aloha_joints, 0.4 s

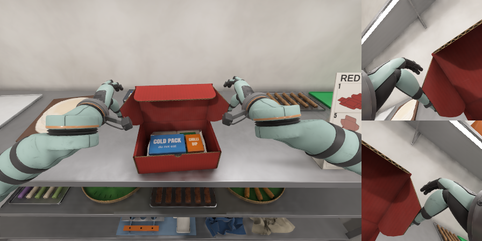R joints 73 62 -44 121 37 -81 107, 631 -146 1051, 69 22 -69, 72 -11 69, 72, tips 9 -4 104, 18 80 106, 3 80 105. L joints 62 56 -29 127 38 -99 105, 607 182 1051, 72 -11 -69, -69 -21 -69, 80, tips 9 13 102, 17 -80 105, 3 -79 105. Torso joints 158. Base. Head 0 24. Camera 214 0 1283, 79 0 -62, 0 -100 0
[1.084, 0.969, -0.507, 2.217, 0.670, -1.725, 1.835, 0.99, 0.009, 0.013, 0.102, 0.017, -0.080, 0.105, 0.003, -0.079, 0.105, 1.278, 1.084, -0.764, 2.111, 0.639, -1.421, 1.873, 0.89, 0.009, -0.004, 0.104, 0.018, 0.080, 0.106, 0.003, 0.080, 0.105, 0.158, 0.000, 0.000, 0.000, 0.002, 0.421]

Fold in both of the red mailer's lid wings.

[1.095, 0.906, -0.527, 2.251, 0.668, -1.814, 1.871, 0.82, 0.012, -0.002, 0.105, 0.018, -0.081, 0.105, 0.003, -0.079, 0.105, 1.291, 1.043, -0.783, 2.166, 0.652, -1.543, 1.947, 0.83, 0.010, 0.001, 0.104, 0.018, 0.080, 0.106, 0.003, 0.080, 0.105, 0.157, 0.000, 0.000, 0.000, 0.002, 0.422]
